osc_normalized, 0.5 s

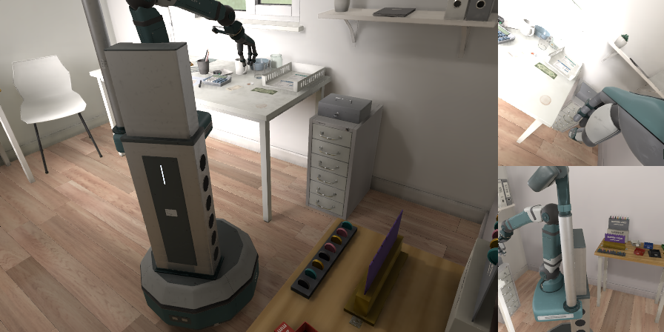R 391 -200 263, 0 1 -100, 83 -56 0, 14, tips 15 33 125, 21 61 126, 4 61 126. Base. Camera -1081 -550 659, 83 21 -52, 21 -98 -5

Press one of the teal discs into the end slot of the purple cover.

[0.000, 0.000, 0.000, 0.000, 0.000, 0.000, 0.72, 0.000, 0.000, 0.000, 0.000, 0.000, 0.000, 0.000, 0.000, 0.000, -0.534, 0.003, -0.018]
